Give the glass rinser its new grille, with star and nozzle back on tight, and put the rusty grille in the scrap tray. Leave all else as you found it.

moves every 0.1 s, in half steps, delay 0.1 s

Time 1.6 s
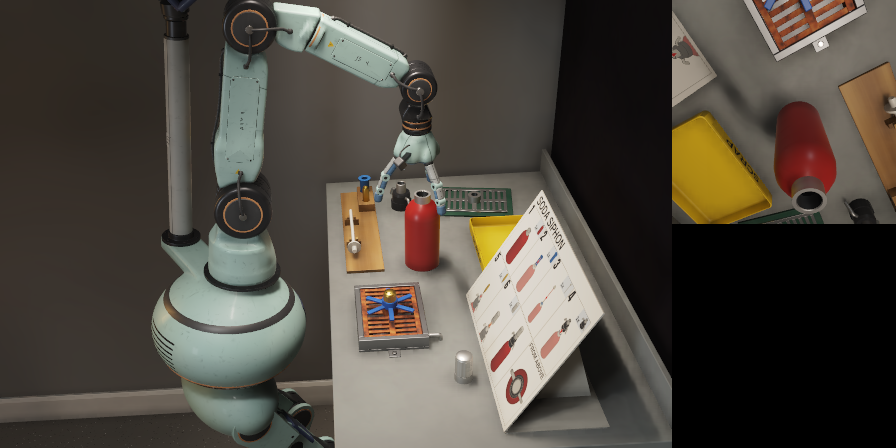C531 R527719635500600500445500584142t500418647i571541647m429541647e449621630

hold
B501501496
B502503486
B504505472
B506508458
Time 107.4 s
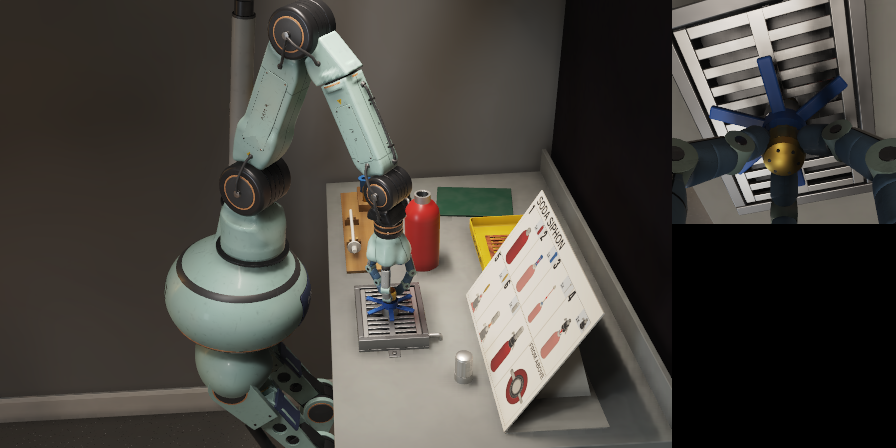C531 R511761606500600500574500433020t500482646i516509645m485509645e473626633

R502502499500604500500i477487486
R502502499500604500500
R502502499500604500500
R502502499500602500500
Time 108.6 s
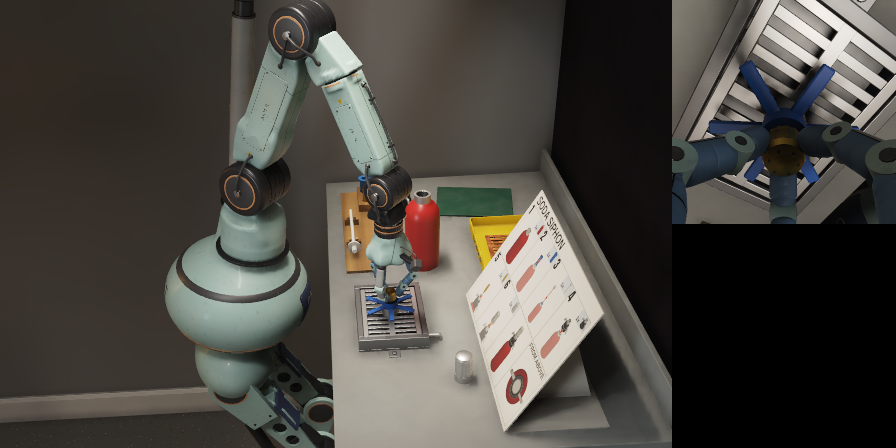C531 R511761606500600500400500502020t500482645i516509645m484509646e473626633

R501502498500562500500t500497500i503501500m498501500
Rt500495500i504502500m497502500
hold
R500500500t500498500i502501500
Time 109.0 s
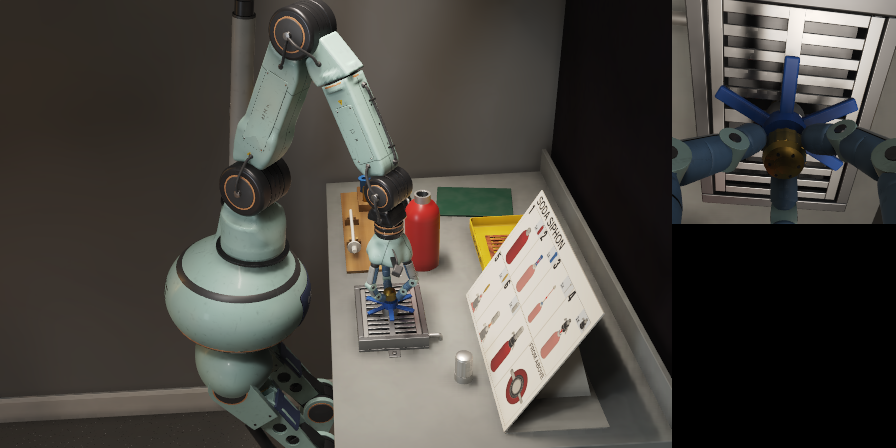C531 R511761606500600500408500538028t500478646i519511645m481511646e473626633

hold
R500496500
R500494500500492500500t500499500i501501500m498501500
R500496500500454500500t500498501i502501501
R500500500500414500500
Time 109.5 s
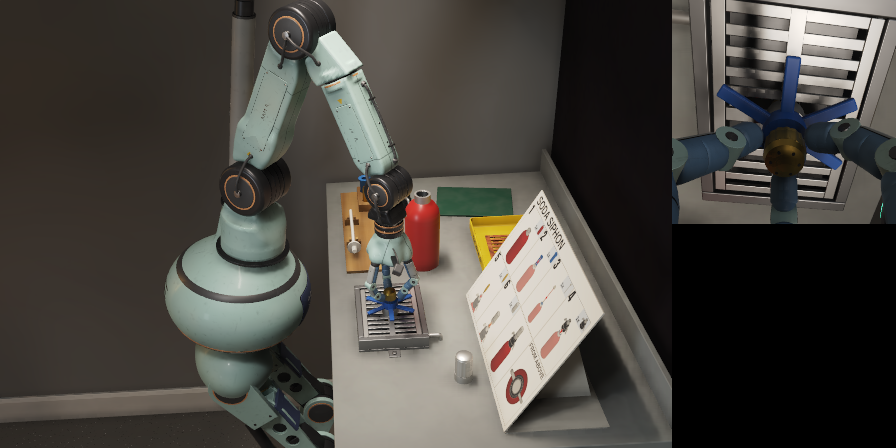C531 R511761606500600500407500536031t500476646i520512645m480512646e473626633

R500500500500396500500m498501501
R500500500500392500500
R500500500500394500500i501500500
R500500500500394500500
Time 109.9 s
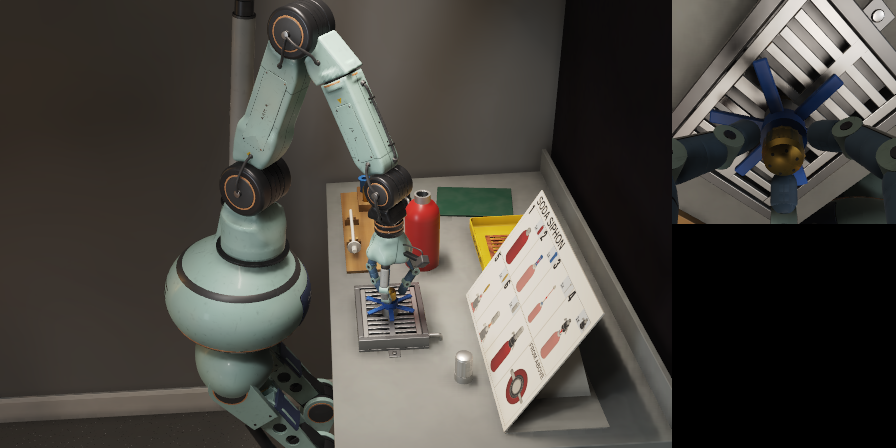C531 R511761606500600500403500474034t500475647i522513646m478513646e473626634

R500500500502394499500
R500500500502392499500
R500500500500390500500
R500500500500390500500
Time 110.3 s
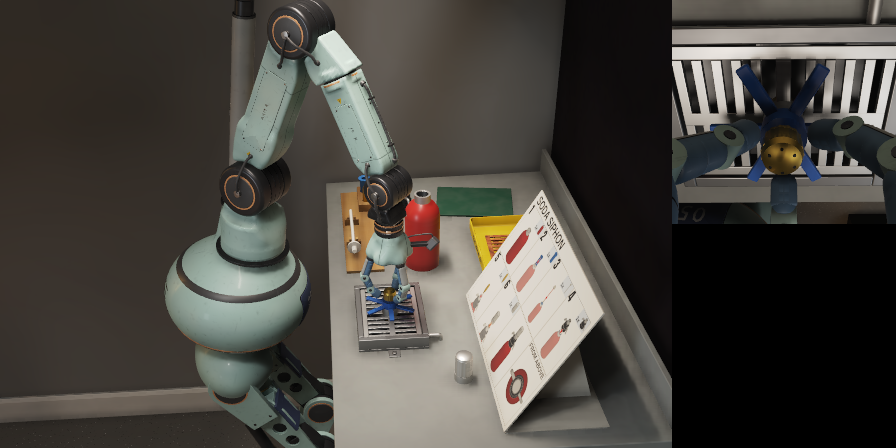C531 R511761606500600500461500408035t500474647i522513646m477513647e473626633

R500500500500390500500
R500500500500390500500
R500500500500392500500
R500500500500394500500
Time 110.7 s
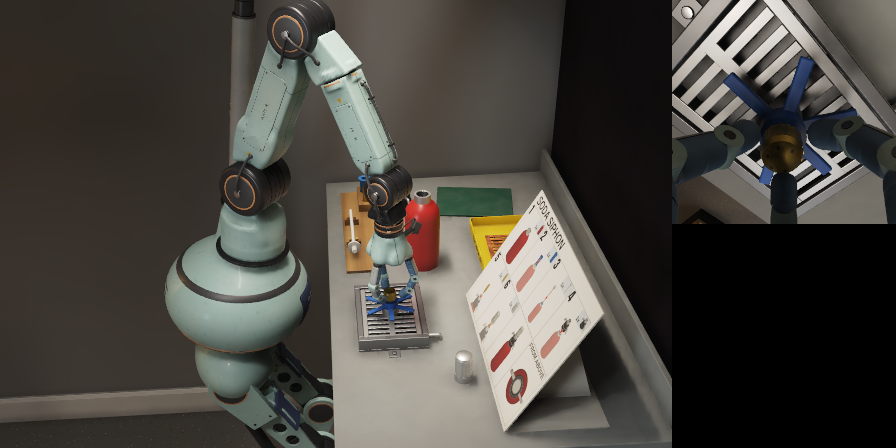C531 R511761606500600500542500409035t500474647i522513646m477513647e473626633

R500500500500392500500
R500500500500392500500
R500500500500392500500
R500502500500394500500
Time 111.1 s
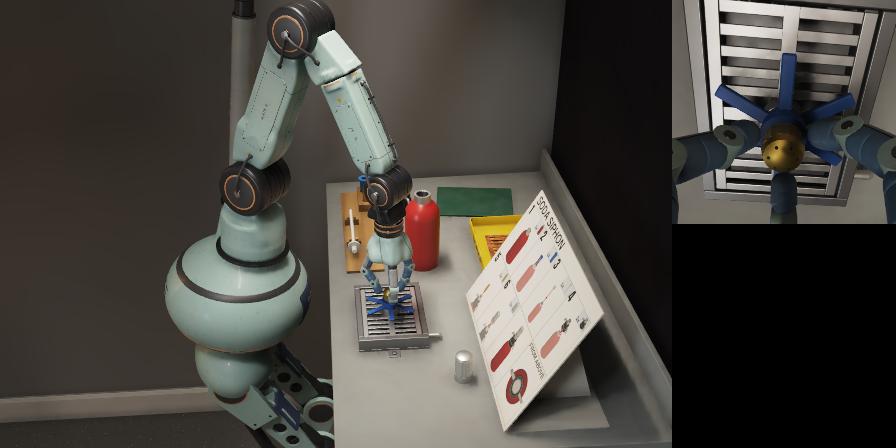C531 R511761606500600500595500469035t500474647i522513646m477513647e473626634

R500502500500392500500
R500500500501392502500
R500500500500390500500
R500500500500392500500
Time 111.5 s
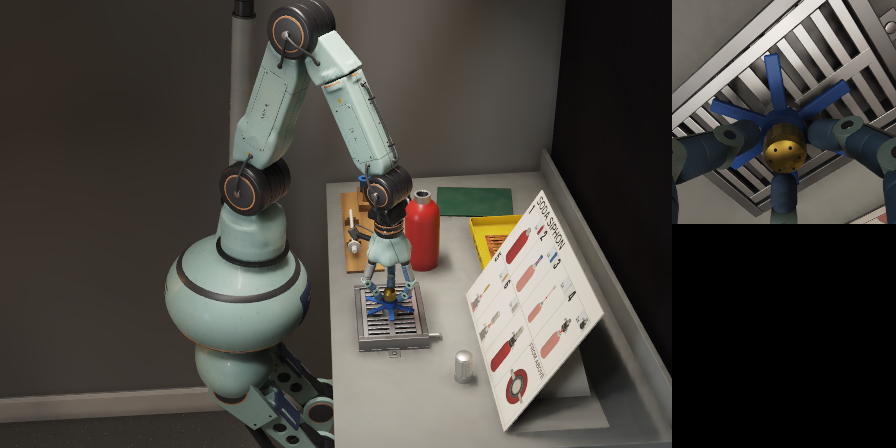C531 R511761606500600500588500548035t500474647i522513646m477513647e473626633

R500500500500392500500
R500500500500394500500
R500500500500392500500
R500500500500390500500t500505500i496498500m505497500
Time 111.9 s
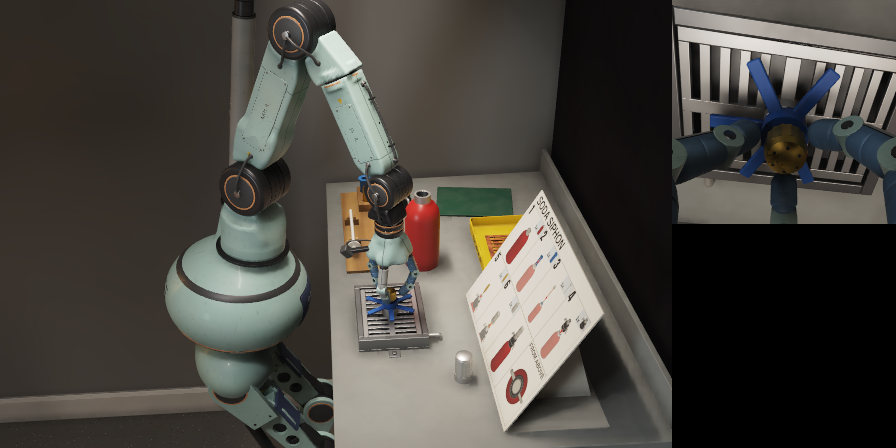C531 R511761606500600500525500597035t500474647i522513646m477513647e473626633

R500500500500390500500
R500500500500400500500t500505500i496498500m505497499
R500500500500436500500t500505500i496498500m505497499
Rt500505500i496498500m501500500
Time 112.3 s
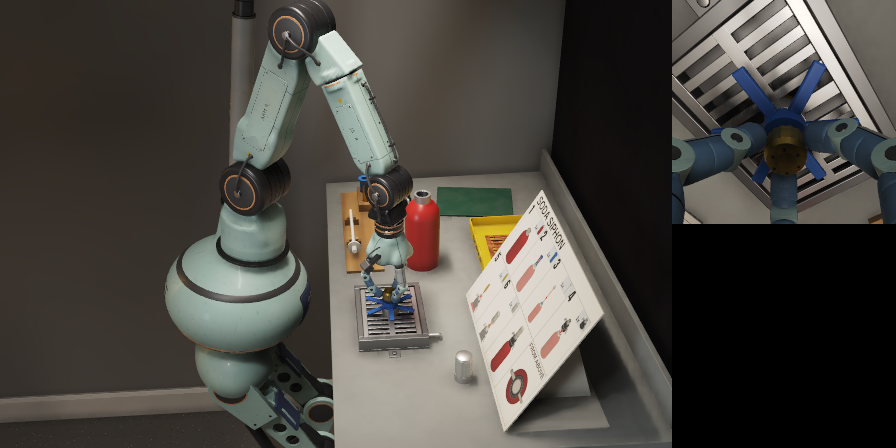C531 R511761606500600500447500585027t500479647i519511646m481510647e473626633

Rt500505500i498499500
Rt500504498i495497497m507497497
R498500501500508500500t500510495i487492493m515492492
R498500501500546500500t500513493i483489490m520489489
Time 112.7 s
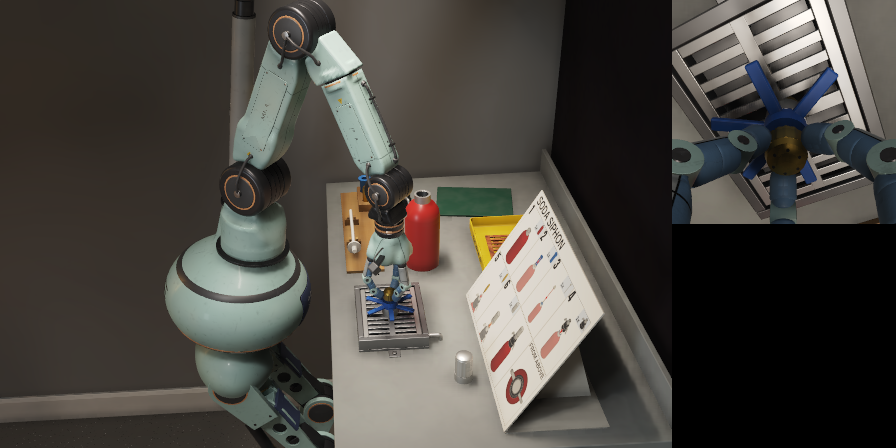C531 R511761606500600500440500580023t500482647i518511647m482510647e473626633

R500500500500586500500i483491491m518490490
R500498500500604500500t500514492i481490489m520490489
R498498501500608500500t500516491i478489487m521489487
R501498502500608500500t500518490i476488485m523488485
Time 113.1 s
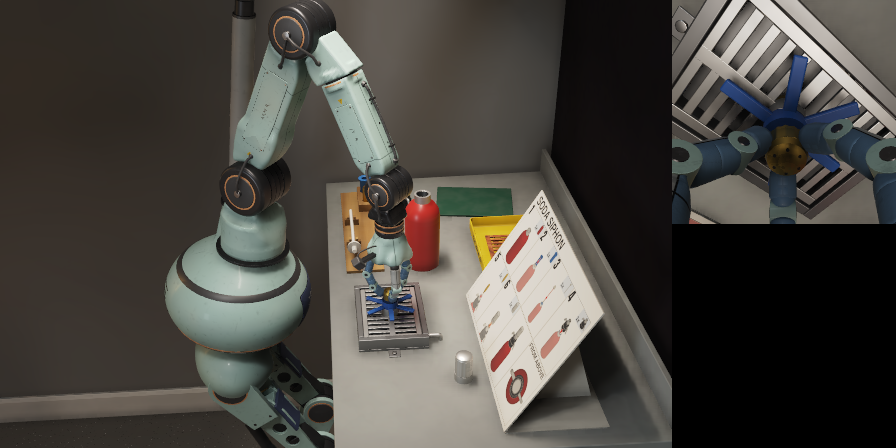C531 R511761606500600500489500599021t500483646i517509646m484509646e473626633

R501498502500608500500t500517491
R501498502500610500500m523488486
R501496502500610500500
R502496501500606500500
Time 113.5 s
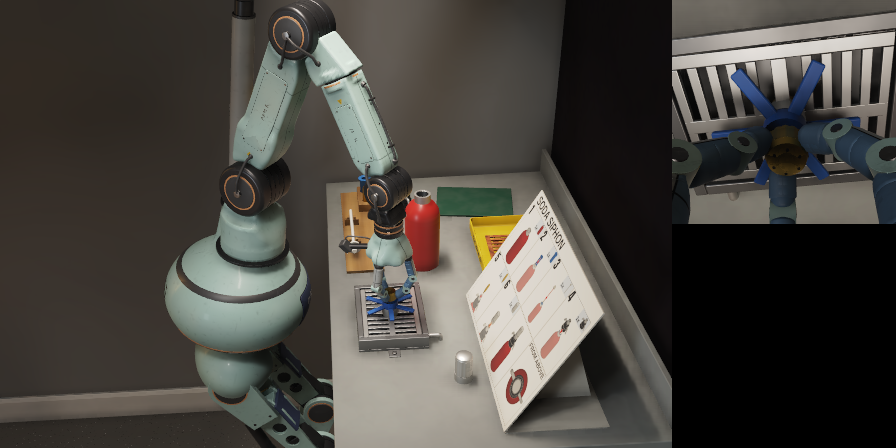C531 R511761606500600500566500575020t500483646i517509646m484508646e473626633

R502496501500608500500
R502496501500610500500
R502496499500610500500i475490486
R502496499500608500500
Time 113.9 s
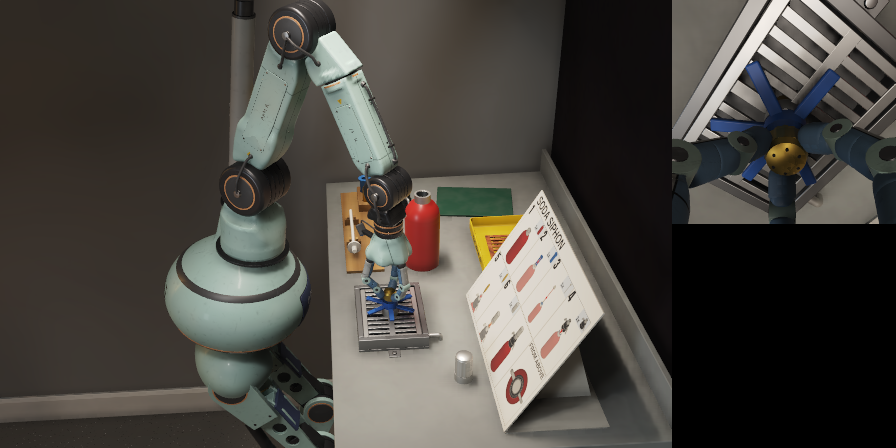C531 R511761606500600500600500504020t500483646i517509646m484508646e473626633

R504496499500608500500
R504496499498608499500
R504496499498608499500
R503496497500608500500
